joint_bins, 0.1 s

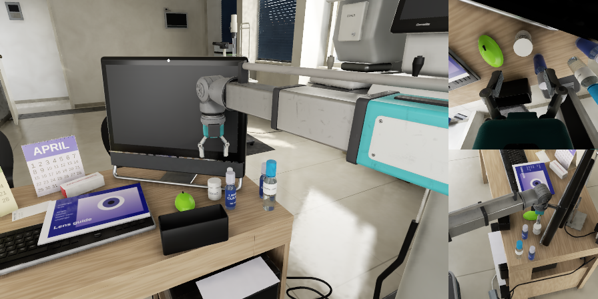R joints -10 143 143 0 -90 30, 804 135 150, 0 1 -100, -34 -94 0, 58. Torso joints 596. Camera 134 418 465, 84 -40 -38, -43 -90 -1

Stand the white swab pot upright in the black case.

128 128 128 128 128 128 211 120
